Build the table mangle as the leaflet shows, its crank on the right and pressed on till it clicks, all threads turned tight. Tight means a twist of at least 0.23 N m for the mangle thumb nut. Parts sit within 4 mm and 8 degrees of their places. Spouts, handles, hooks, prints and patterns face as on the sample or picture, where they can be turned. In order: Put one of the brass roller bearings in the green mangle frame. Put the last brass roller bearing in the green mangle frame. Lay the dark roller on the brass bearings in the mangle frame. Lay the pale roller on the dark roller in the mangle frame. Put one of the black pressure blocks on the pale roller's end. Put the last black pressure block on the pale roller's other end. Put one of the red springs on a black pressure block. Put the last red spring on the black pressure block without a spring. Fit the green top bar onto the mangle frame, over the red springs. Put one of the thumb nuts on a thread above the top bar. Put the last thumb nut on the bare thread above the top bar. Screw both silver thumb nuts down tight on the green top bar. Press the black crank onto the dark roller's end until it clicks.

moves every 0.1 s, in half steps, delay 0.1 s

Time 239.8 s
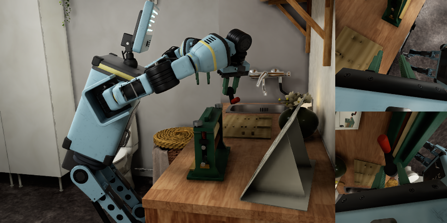C512 R558555577488592538405500469029e495533542 L543557671500585447400501501042e510527767

R474482426528522506500e460516459
R474480426530524507500e460510464
R474480426528524504500
R478484432525520503500
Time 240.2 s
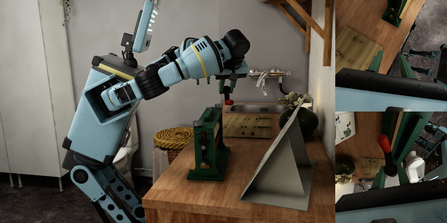C512 R552551561493581558401501487029e486536533 L543558671500585447400501501042e510527768

R483484442523518502500
R487490459516514502500
R492494476508508501500
R497496490
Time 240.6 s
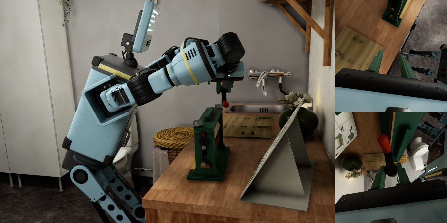C512 R548548549500571570400501499029e480539528 L543557671500585448400501501042e510527768

R499498497502500501500
hold
hold
hold
hold
